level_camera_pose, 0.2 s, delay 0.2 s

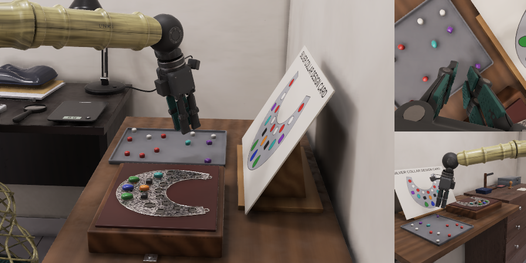R -24 436 1236, 21 97 14, 54 0 -84, 21. Base. Camera 1380, 0 35 94, 100 -1 0
R494609559521597514554500416021 B500500500

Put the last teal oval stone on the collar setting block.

R496616580516597520579500438021
